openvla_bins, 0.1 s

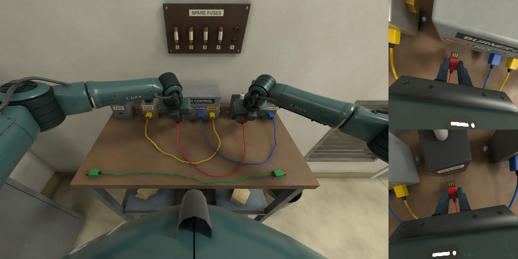R 204 -42 636, 1 39 92, 100 1 -1, 21. L -70 -46 636, 1 40 92, 100 -1 -1, 21. Base. Head 0 46. Camera 474, 0 -70 -72

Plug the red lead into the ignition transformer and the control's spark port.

130 126 130 128 125 129 0 127 126 130 128 131 127 0 128 128 128 128 128
